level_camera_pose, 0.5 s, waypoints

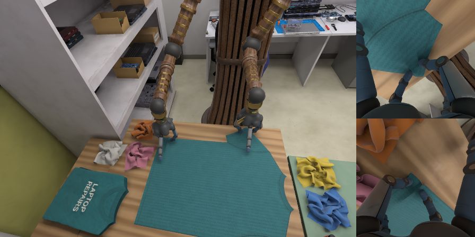R -173 901 644, 0 100 0, 98 0 -19, 33, tips 0 -25 179, 146 0 158, 0 27 179, -146 0 157. L 310 901 664, 0 100 0, -98 0 19, 32, tips 0 26 178, 146 0 157, 0 -26 178, -146 0 157. Base. Camera 1699, -8 74 66, 99 11 0
R457725411500600500598500481033t500500500i500500500m500500500r500500500 L578725416500600500402500519032t500500500i500500500m500500500r500500500 B500500500

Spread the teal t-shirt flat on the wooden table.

R457726411500600500598500481017t500508500m500491500 L578726416500600500402500519016t500491501m500509500
